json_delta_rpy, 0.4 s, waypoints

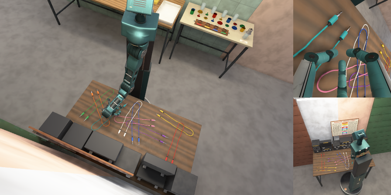R 258 -104 53, -45 52 -72, 35 85 39, 23, tips 0 -20 153, 17 10 152, -17 10 152. Base. Camera 804 85 1374, -48 3 -88, -14 98 11

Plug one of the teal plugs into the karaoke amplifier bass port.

{"arm": {"position": {"x": -40.7, "y": -31.7, "z": -6.7}, "rotation": {"roll": 6.8, "pitch": 10.6, "yaw": 13.0}, "grip": 0.16, "thumb": {"thumb_x": 0.0, "thumb_y": -0.6, "thumb_z": -0.4}, "index": {"index_x": 0.5, "index_y": 0.2, "index_z": -0.3}, "middle": {"middle_x": -0.5, "middle_y": 0.1, "middle_z": -0.3}}, "base": {"forward": 0.1, "left": 0.0, "turn_left": 0.0}}
